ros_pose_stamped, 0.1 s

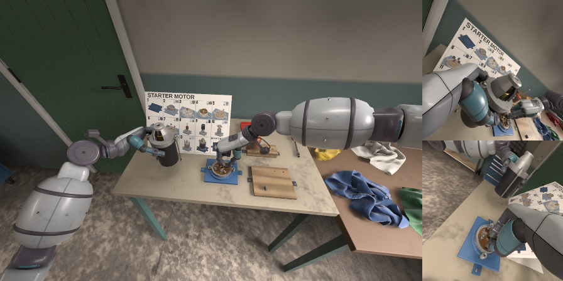R 643 -20 68, 0 0 -100, 8 100 1, 1, tips 21 43 153, 24 73 155, 9 56 78. L 628 234 180, 3 -95 -30, -100 -5 8, 77, tips 13 -11 153, 32 -106 155, 8 -110 155. Base. Camera 207 8 611, 72 7 -69, 9 -100 0
right_pose: {position: {x: 0.6426, y: -0.0200, z: 0.0682}, orientation: {x: 0.042, y: 0.999, z: 0.003, w: 0.002}}
right_gripper: {position: 0.0011}
right_thumb: {thumb_x: 0.0212, thumb_y: 0.0431, thumb_z: 0.1525}
right_index: {index_x: 0.0240, index_y: 0.0729, index_z: 0.1546}
right_middle: {middle_x: 0.0087, middle_y: 0.0562, middle_z: 0.0785}
left_pose: {position: {x: 0.6281, y: 0.2341, z: 0.1797}, orientation: {x: 0.600, y: -0.537, z: 0.407, w: 0.431}}
left_gripper: {position: 0.0767}
left_thumb: {thumb_x: 0.0125, thumb_y: -0.0109, thumb_z: 0.1528}
left_index: {index_x: 0.0322, index_y: -0.1064, index_z: 0.1547}
left_middle: {middle_x: 0.0079, middle_y: -0.1095, middle_z: 0.1551}
base: {forward: 0.0000, left: 0.0000, turn_left: 0.000}

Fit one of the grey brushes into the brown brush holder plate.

right_pose: {position: {x: 0.6418, y: -0.0221, z: 0.0672}, orientation: {x: 0.046, y: 0.999, z: 0.002, w: 0.002}}
right_gripper: {position: 0.0003}
right_thumb: {thumb_x: 0.0225, thumb_y: 0.0549, thumb_z: 0.1483}
right_index: {index_x: 0.0258, index_y: 0.0609, index_z: 0.1501}
right_middle: {middle_x: 0.0087, middle_y: 0.0562, middle_z: 0.0784}
left_pose: {position: {x: 0.6269, y: 0.2345, z: 0.1842}, orientation: {x: 0.600, y: -0.538, z: 0.407, w: 0.429}}
left_gripper: {position: 0.0622}
left_thumb: {thumb_x: 0.0246, thumb_y: -0.0569, thumb_z: 0.1444}
left_index: {index_x: 0.0315, index_y: -0.0824, index_z: 0.1526}
left_middle: {middle_x: 0.0081, middle_y: -0.0835, middle_z: 0.1502}
base: {forward: 0.0002, left: 0.0000, turn_left: 0.000}
